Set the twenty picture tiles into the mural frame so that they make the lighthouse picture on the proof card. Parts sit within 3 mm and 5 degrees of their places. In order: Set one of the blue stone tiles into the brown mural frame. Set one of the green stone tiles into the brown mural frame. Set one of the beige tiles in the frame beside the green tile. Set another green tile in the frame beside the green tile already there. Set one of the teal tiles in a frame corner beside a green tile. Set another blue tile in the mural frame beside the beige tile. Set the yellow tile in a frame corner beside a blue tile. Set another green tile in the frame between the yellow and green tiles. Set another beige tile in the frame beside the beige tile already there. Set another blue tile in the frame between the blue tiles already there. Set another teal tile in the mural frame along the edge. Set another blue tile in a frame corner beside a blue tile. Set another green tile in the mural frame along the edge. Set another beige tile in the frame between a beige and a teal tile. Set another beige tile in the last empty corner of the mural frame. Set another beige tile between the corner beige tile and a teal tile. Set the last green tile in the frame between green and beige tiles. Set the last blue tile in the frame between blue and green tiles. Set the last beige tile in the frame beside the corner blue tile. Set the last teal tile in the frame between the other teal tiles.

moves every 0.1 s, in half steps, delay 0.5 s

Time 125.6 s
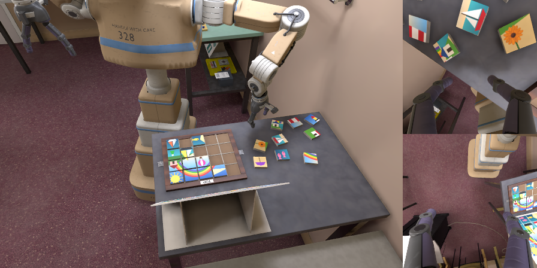C548 R382606434500600500599500485126t500426646i500574647e357541484 L568700448517597515436522427068t500543646i500458647e582603469

L620502515486424485500
L609510512486430485500
L592516510488442487500
L570516506491456488500
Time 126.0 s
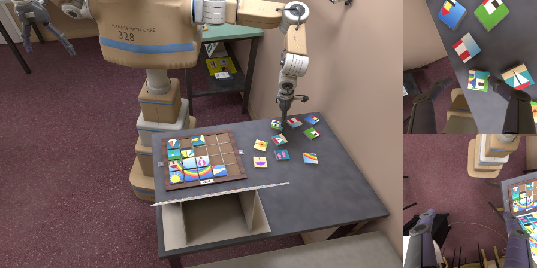C548 R382606434500600500599500485126t500426646i500574647e357541484 L595700452517597515492517402068t500543646i500458647e587606486

L546512502492472492500
L525508501495484495500
L511502501
L502498501499498498500
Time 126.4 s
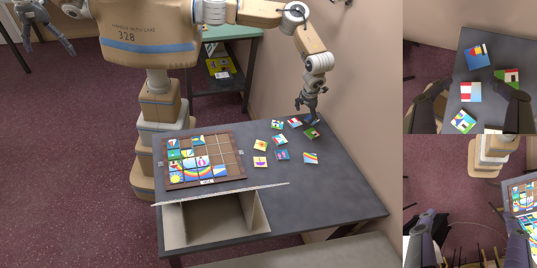C548 R382606434500600500599500485126t500426646i500574647e357541484 L620703456518597516546506411068t500543646i500458647e587607486

L498496501
hold
L498498501t500494500i500506500
L499512502t500488500i500512500
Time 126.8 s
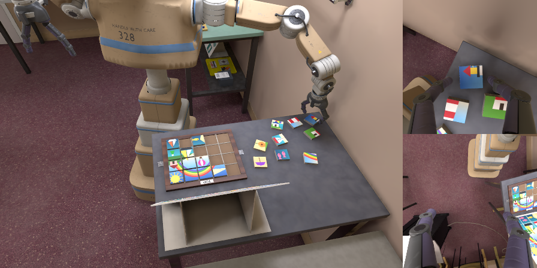C548 R382606434500600500599500485126t500426646i500574647e357541484 L629706457518597515562501422068t500543646i500458647e586607480

L501524502t500488500i500512500
L501518502t500488500i500512500
L500504500t500498499i500503499
Lt500495499i500508498
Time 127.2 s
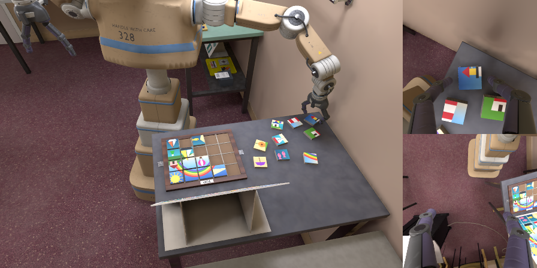C548 R382606434500600500599500485126t500426646i500574647e357541484 L629706456519597516563500422068t500543646i500458647e586607479

L499498502t500491497i500515496
Lt500489497i500517496
L499494502t500488497i500518496
L499484502
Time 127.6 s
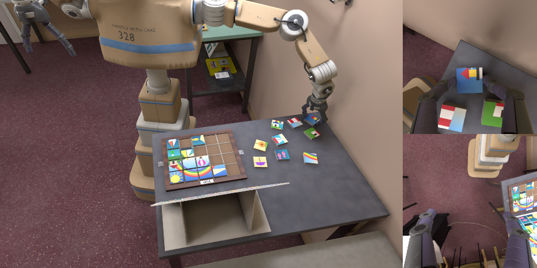C548 R382606434500600500599500485126t500426646i500574647e357541484 L629710456519597516563501422047t500531647i500468647e585608476

L496474501498498501500
L481466493500488500500i500517496
L464462481500474500500
L440462463500456500500
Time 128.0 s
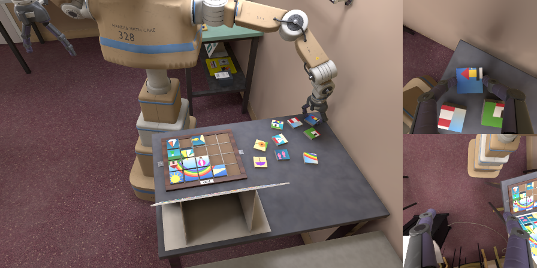C548 R382606434500600500599500485126t500426646i500574647e357541484 L630710456519597516563500422046t500531646i500469646e585608476

L422468449500440500500e484502450
L406478437502428501500
L397488433502422501500
L389494429501418502500
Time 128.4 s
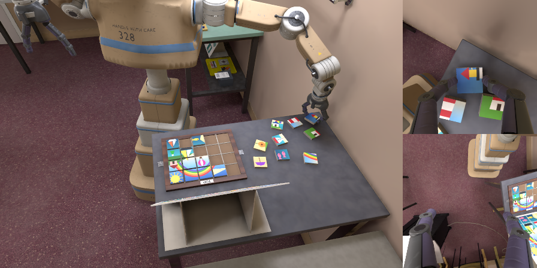C548 R382606434500600500599500485126t500426646i500574647e357541484 L627705455518597516567500426045t500531646i500469646e585607478

L392496432501416502500e457502427
L392496432501416502500e456498431
L392494430499416502500e462498446
L392496432499416502500e468500459
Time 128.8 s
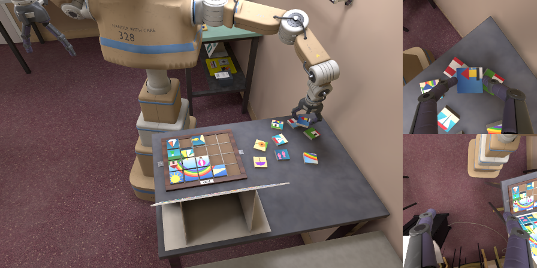C548 R382606434500600500599500485126t500426646i500574647e357541484 L611700443509597523593500463045t500531646i500469646e583607470

L392498432499416502500e473502468
L392498432499416502500
L390496433499416502500
L390496431498414501500
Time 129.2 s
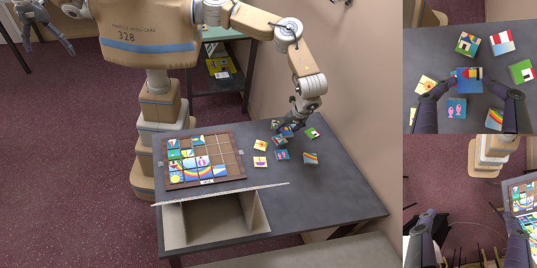C548 R382606434500600500599500485126t500426646i500574647e357541484 L588700427494597524598501521045t500531646i500469646e575607456

L395498434498418501500
L400502436496422501500
L407506442498428501500
L425510454498440501500
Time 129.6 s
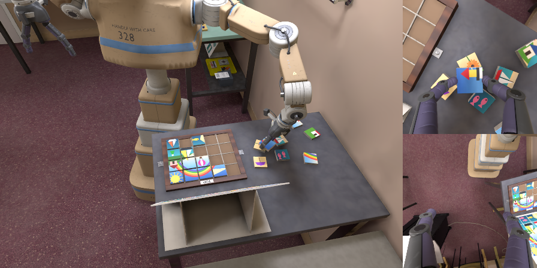C548 R382606434500600500599500485126t500426646i500574647e357541484 L565700412481597515568502573045t500531646i500469646e570607449

L440510465498452501500
L460508476498468501500
L476502488498482501500
L489500497498492501500
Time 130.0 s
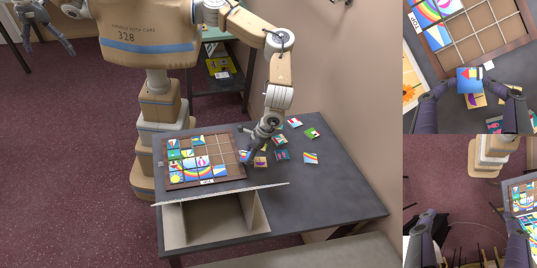C548 R382606434500600500599500485126t500426646i500574647e357541484 L544701397476597501517503599045t500531646i500469646e566611446

hold
hold
hold
hold
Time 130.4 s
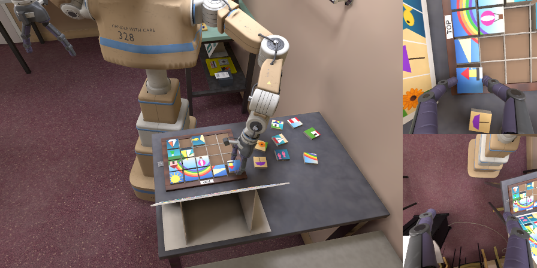C548 R382606434500600500599500485126t500426646i500574647e357541484 L532704389477597494486503599045t500531646i500469646e562615443

hold
L497494503
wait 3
L497504505500498500500
L498510507
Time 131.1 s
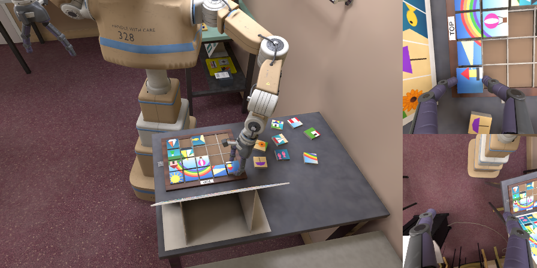C548 R382606434500600500599500485126t500426646i500574647e357541484 L532704389476597493484504599045t500531646i500469646e561616442

L500512506500498500500
L499508504
L499504502
L499500502
L499498502
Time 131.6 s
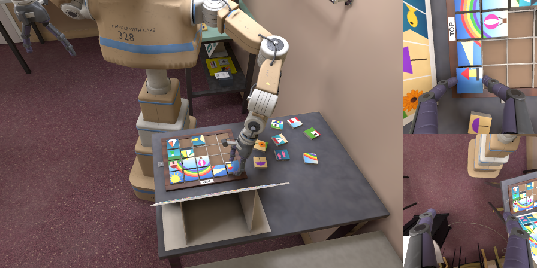C548 R382606434500600500599500485126t500426646i500574647e357541484 L531704389476597493484504599045t500531646i500469646e561616443

hold
hold
L499498502t500494499i500509498
Lt500501500i500501500
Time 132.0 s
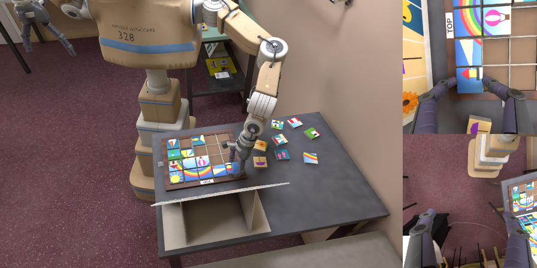C548 R382606434500600500599500485126t500426646i500574647e357541484 L532707389476597493483503598045t500531646i500469646e561617443

L499490502t500502500i500498500e497492497
L502482506t500504500i500495500e501488498
L516474512499498498500t500510500i500490500e514482505
L532472520501496498500i500490500e521486515
L558470532503494495500i500493500e532484526
L581474544505492495500t500502500e539482537
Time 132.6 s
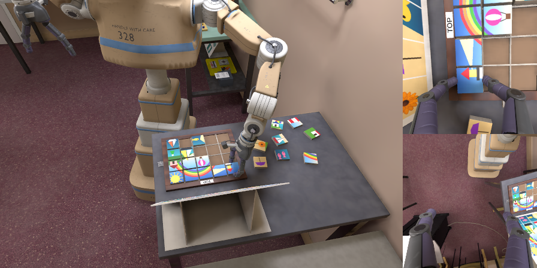C548 R382606434500600500599500485126t500426646i500574647e357541484 L532707389476597492483504598046t500532646i500469646e561618443

L597482552505490495500e543482544
L607488558504490493500
L610494559506490492500
L612496559506488492500
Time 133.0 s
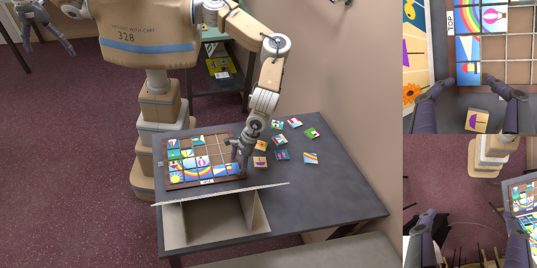C548 R382606434500600500599500485126t500426646i500574647e357541484 L535703391478597492481504598063t500540646i500461646e564614445

L609498557506488490500
L610496559504488491500
L612496559504488491500
L612498559504488491500
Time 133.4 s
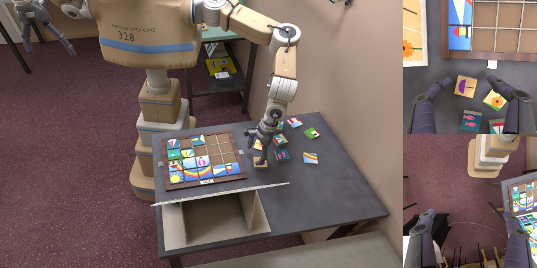C548 R382606434500600500599500485126t500426646i500574647e357541484 L555700401482598494475502597068t500543646i500458646e574611455

L612500559504488491500
L612500559504490491500
L604506554504490491500
L594512549504490491500
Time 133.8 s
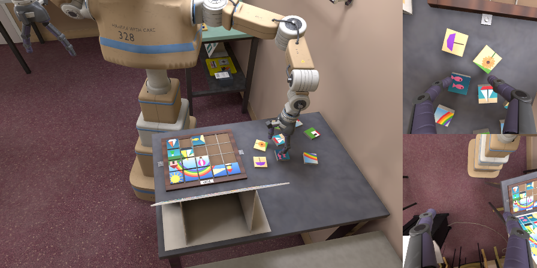C548 R382606434500600500599500485126t500426646i500574647e357541484 L579700413488599496467500594068t500543646i500458646e580609465

L578516541502492493500e479524462
L558518532502494493500e474532459
L539512520500496494500e476534467
L521506515
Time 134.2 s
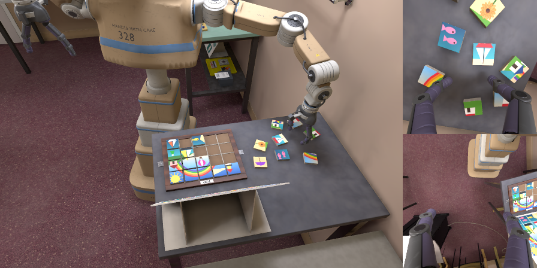C548 R382606434500600500599500485126t500426646i500574647e357541484 L603700425494600498459499591068t500543646i500458646e582609469

L507500509499498498500
hold
hold
hold
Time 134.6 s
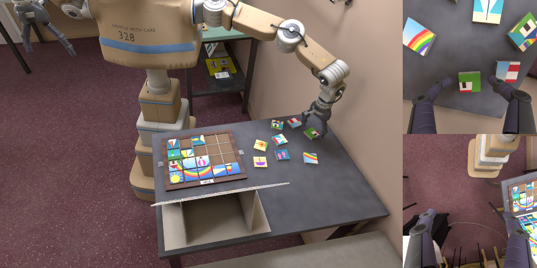C548 R382606434500600500599500485126t500426646i500574647e357541484 L620704434498600500454499589068t500543646i500458646e579613463

L497496503
L497498503t500494500i500506500
L497512503t500488500i500512500
L495526504t500488500i500512500
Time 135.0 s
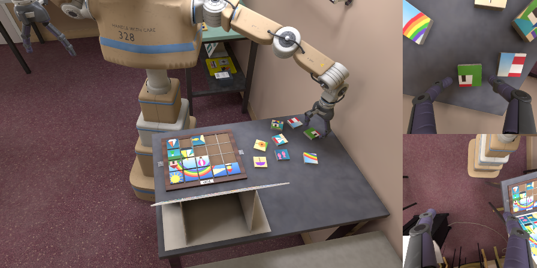C548 R382606434500600500599500485126t500426646i500574647e357541484 L624706436500600500452500588068t500543646i500458646e577617461

L495520505t500488500i500512500
L497506503t500499500i500501500
Lt500497499i500507499
L497498503t500494498i500511498
Lt500491498i500513497
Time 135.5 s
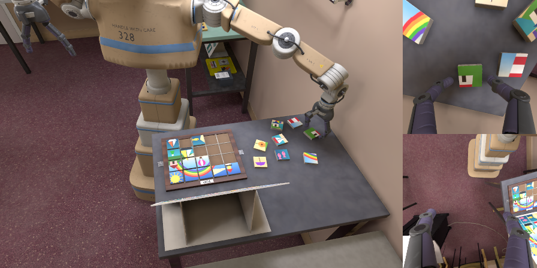C548 R382606434500600500599500485126t500426646i500574647e357541484 L624707435500600500452500588059t500538646i500462646e576618460

L497494503t500490498i500514497
L497484503t500490498i500515497
L493474504t500489497i500517496
L476468503500510500500t500488497
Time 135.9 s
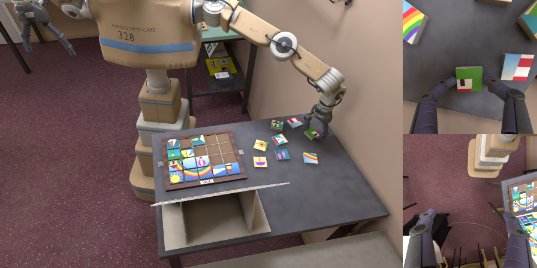C548 R382606434500600500599500485126t500426646i500574647e357541484 L623710436500600500452500588048t500532646i500468647e575620460

L454462498501524502500
L426460489500540500500
L406466484502552499500
L383476480502564499500
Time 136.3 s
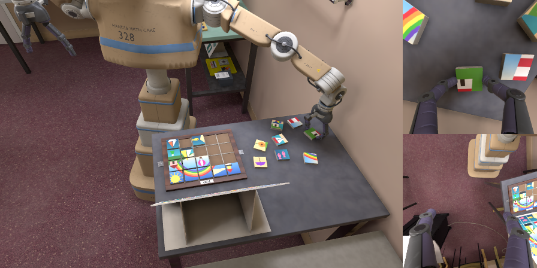C548 R382606434500600500599500485126t500426646i500574647e357541484 L624709435500600500452500588046t500531646i500469646e576619460

L368488478502572501500
L359494477501576504500
L354496476503580503500
L359498477502578501500
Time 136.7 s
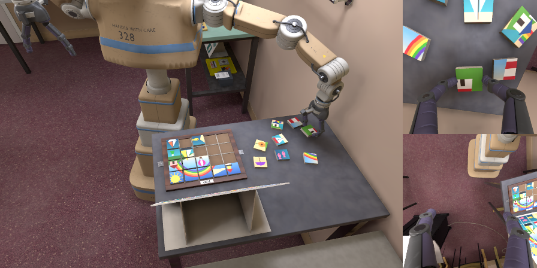C548 R382606434500600500599500485126t500426646i500574647e357541484 L616703434500600500467500594045t500531646i500469646e583610471

L356498475502580501500
L356498475502578501500
L361500476502576501500e455518421
L363504477501574502500e448502415
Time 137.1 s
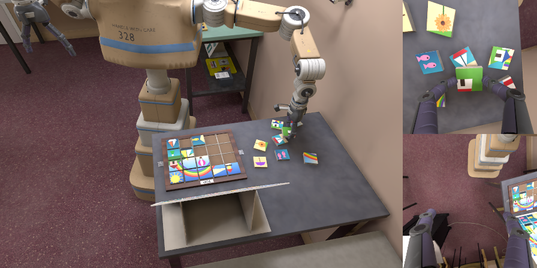C548 R382606434500600500599500485126t500426646i500574647e357541484 L590700429501600501517499599045t500531646i500469646e585606476

L379506481500568500500e439492415
L398508484500558500500e438490424
L418510487500546500500e444496441
L444508493500532500500
